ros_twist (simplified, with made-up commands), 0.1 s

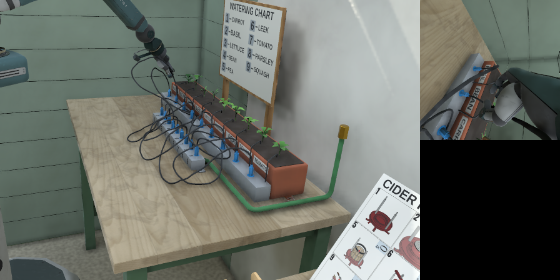R 754 -206 982, 15 -57 -81, 87 47 -17, 10, tips 18 29 106, 18 65 108, 7 43 73. Base. Camera -662 -1162 1427, 81 43 -39, 49 -87 6

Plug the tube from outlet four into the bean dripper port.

twist: {linear: {x: -0.006, y: -0.005, z: 0.068}, angular: {x: 0.70, y: -0.18, z: -0.95}}
gripper: {position: 0.010}
thumb: {thumb_x: 0.000, thumb_y: 0.000, thumb_z: 0.000}
index: {index_x: 0.000, index_y: 0.000, index_z: 0.000}
middle: {middle_x: -0.010, middle_y: -0.001, middle_z: 0.005}
cmd_vel: {linear: {x: 0.000, y: 0.000}, angular: {z: 0.00}}
